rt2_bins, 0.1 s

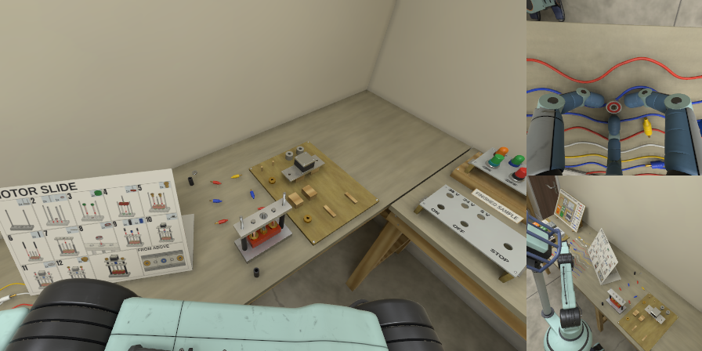R 317 571 -10, 0 -1 -100, 47 88 -1, 32, tips 0 -24 133, 21 12 133, -21 12 133. Base. Camera 38 167 696, 56 -37 -74, -55 -84 0

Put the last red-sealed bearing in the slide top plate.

0 128 128 128 128 128 128 197 128 128 128 128 128 128 128 128 128 128 128 128
